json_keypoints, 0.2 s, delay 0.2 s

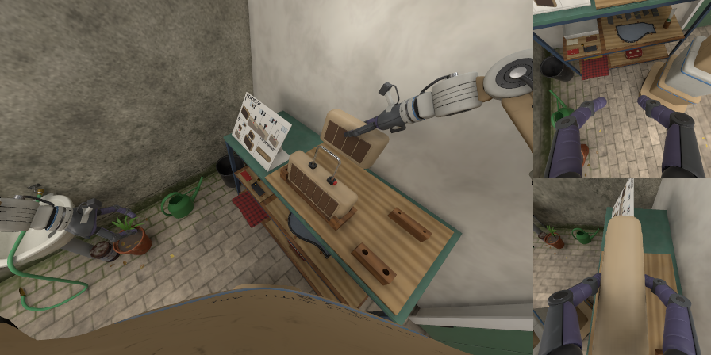R 572 -264 1230, 51 42 -75, 64 -77 0, 50, tips 0 -33 145, 0 34 146. L 313 453 1036, 29 -50 -82, -87 -50 0, 45, tips 0 31 146, 0 -31 146. Base. Head 2 52. Camera 91 4 1587, 61 2 -79, 3 -100 0
{"right": {"points": [510.6, -315.3, 1319.3, 549.8, -237.4, 1229.7, 594.3, -291.5, 1229.6], "thumb": [0.0, -32.9, 145.3], "index": [0.0, 33.7, 146.1]}, "left": {"points": [278.2, 512.1, 1134.0, 284.6, 436.4, 1035.6, 341.1, 468.9, 1035.9], "thumb": [0.0, 30.9, 145.6], "index": [0.0, -30.8, 146.4]}, "base": [0.0, 0.0, 0.000], "head": [0.034, 0.908]}

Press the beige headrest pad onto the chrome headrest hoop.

{"right": {"points": [532.5, -277.0, 1308.5, 577.3, -205.0, 1219.3, 612.1, -247.6, 1219.3], "thumb": [0.0, -1.6, 134.4], "index": [0.0, -11.3, 127.2]}, "left": {"points": [278.1, 512.4, 1133.8, 284.3, 436.5, 1035.4, 341.3, 469.3, 1035.7], "thumb": [0.0, 31.4, 145.5], "index": [0.0, -31.3, 146.4]}, "head": [0.031, 0.906]}
